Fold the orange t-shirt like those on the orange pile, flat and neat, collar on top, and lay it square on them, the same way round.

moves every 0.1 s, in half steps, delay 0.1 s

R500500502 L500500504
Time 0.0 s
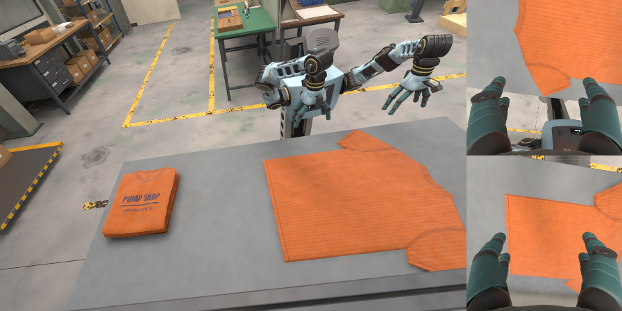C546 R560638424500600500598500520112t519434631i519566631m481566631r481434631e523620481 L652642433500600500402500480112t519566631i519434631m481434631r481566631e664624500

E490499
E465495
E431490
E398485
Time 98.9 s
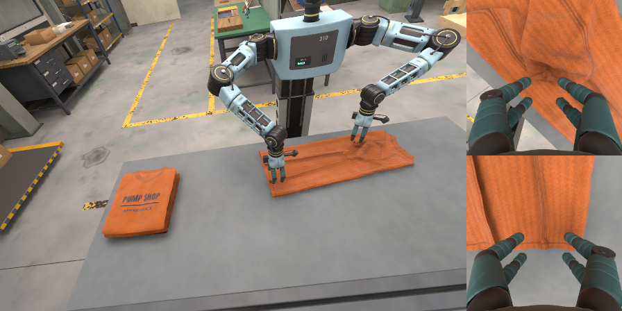C546 R524695405500600500511500401059t519462631i519538631m481538631r481463631e476600450 L627691449500600500447500415039t519528631i519473631m481473631r481528631e692606476

hold
L500500502
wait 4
L502500502
hold
hold
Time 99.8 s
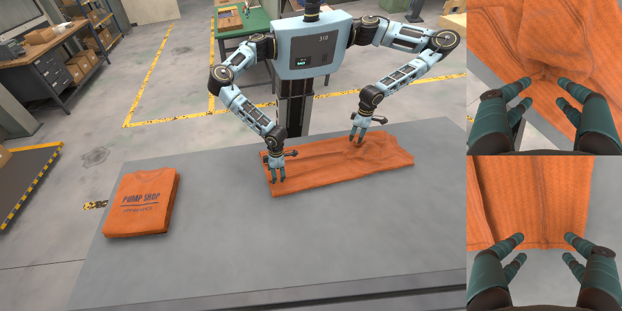C546 R524695405500600500511500401059t519462631i519538631m481538631r481463631e476600450 L626692449500600500445500416038t519528631i519473631m481473631r481528631e691607476

hold
hold
L500508502
L500516500
L500528500
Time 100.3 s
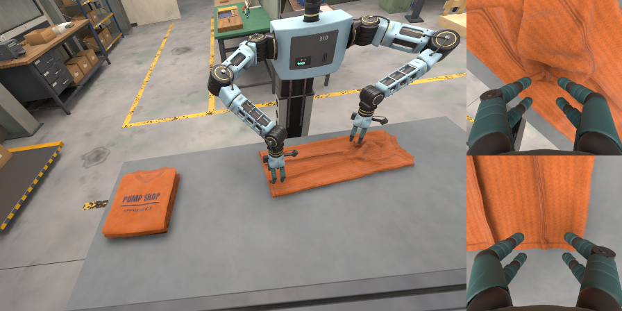C546 R524695405500600500511500401059t519462631i519538631m481538631r481463631e476600450 L627693449500600500445500416038t519528631i519473631m481473631r481528631e691607476

L500534500
L502538498
L502538498
L502534500
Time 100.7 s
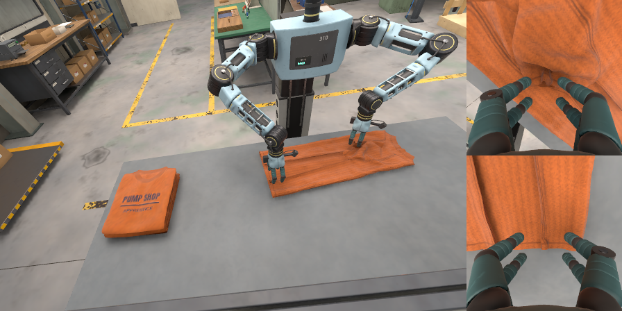C546 R524695405500600500511500401059t519462631i519538631m481538631r481463631e476600450 L627699448500600500445500416038t519528631i519473631m481473631r481528631e690610475

L500528500
L500518500
hold
hold
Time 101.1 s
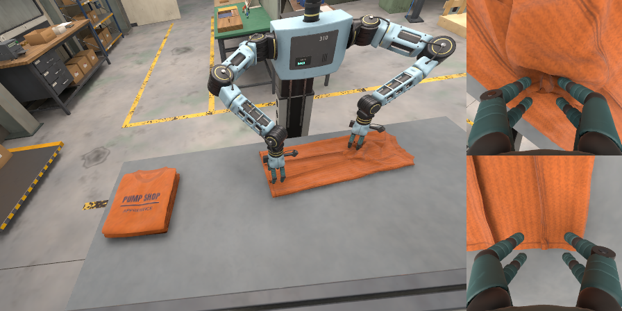C546 R524695405500600500511500401059t519462631i519538631m481538631r481463631e476600450 L627703448500600500445500416038t519528631i519473631m481473631r481528631e689611474

L500500502
L500500502
hold
Lt500496499i500505499m500505499r500495499
Lt500490497i500514496m500515496r500485496
Lt500485495i500523492m500523492r500477492
Lt500487496m500520493r500480493
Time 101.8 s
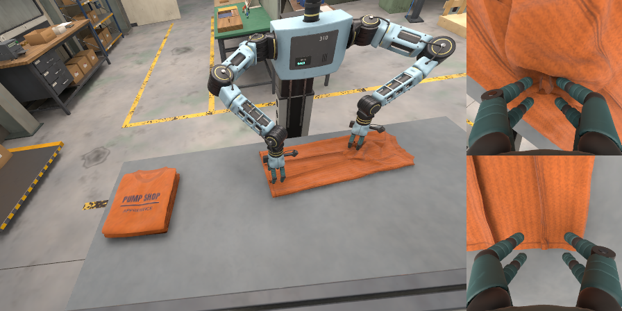C546 R524695405500600500511500401059t519462631i519538631m481538631r481463631e476600450 L627703448500600500445500416024t519521629i519481629m481481629r481519629e689611474

Lt500504503i500493503m500493503r500507503
hold
Lt500506503i500488505m500488505r500511505
Li500496502r500504502
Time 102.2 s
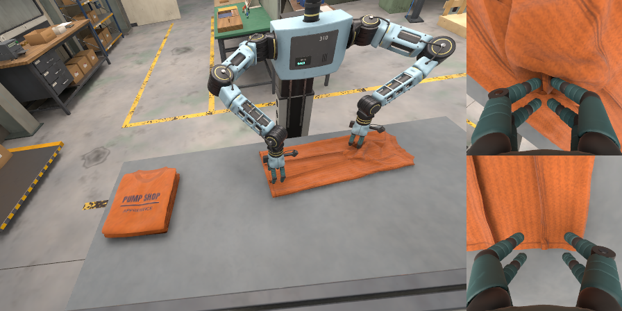C546 R524695405500600500511500401059t519462631i519538631m481538631r481463631e476600450 L627703448500600500445500416022t519520631i519482630m481482630r481518630e689611474

Lt500498499i500502500m500502500r500497500
Lt500491497i500513496m500513496r500487496
Lt500498499i500503499m500504499r500496499
Lt500492498i500512496m500512496r500488496
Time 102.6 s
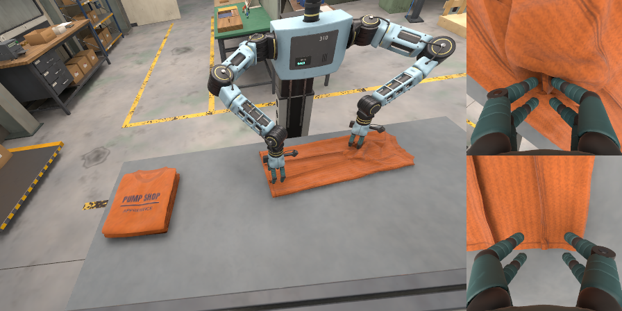C546 R524695405500600500511500401059t519462631i519538631m481538631r481463631e476600450 L627703448500600500445500416012t519515629i519487629m481487629r481512629e689611474

Lt500488496i500517492m500517492r500482492
Lt500490497i500515494m500514494r500485494
Lt500491497i500513495m500513494r500487494
Lt500494498i500509497m500509497r500491496
Lt500489495i500515492m500515492r500485492
Lt500489495i500515492m500515492
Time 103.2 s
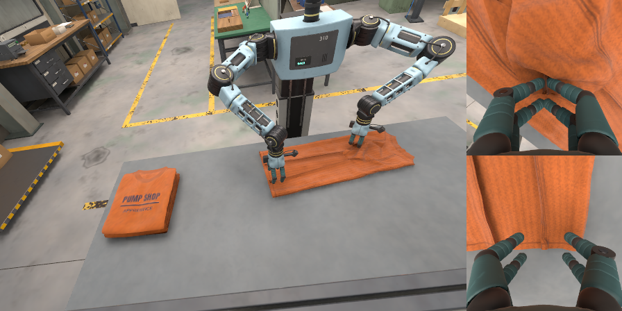C546 R524695405500600500511500401059t519462631i519538631m481538631r481463631e476600450 L627703448500600500445500416000t518510628i519494627m481495627r481505627e689611474

Lt500483492i500522487m500522487r500478487
Lt500482491i500524485m500524485r500476485
hold
Li500525484m500524484r500476484
Lt500482490
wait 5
L502486500
L502470498
L503454494
L503446490
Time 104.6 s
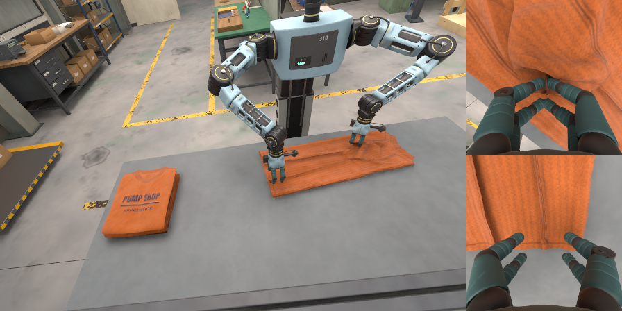C546 R524695405500600500511500401059t519462631i519538631m481538631r481463631e476600450 L627699447500600500445500416000t518510628i519494627m481495627r481505627e690610475

L505440484
L506436477
L506432473
L507430467e502466496
